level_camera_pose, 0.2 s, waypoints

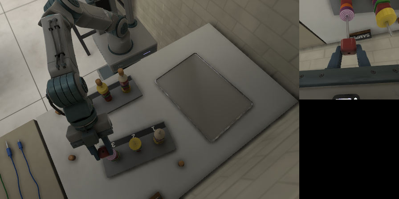R -146 513 47, 22 80 -56, 93 0 37, 30. Base. Camera 712, -1 92 40, 100 1 0
R463628262522580444593500537030 B500500500

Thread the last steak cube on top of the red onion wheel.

R463631262522580444593500537030
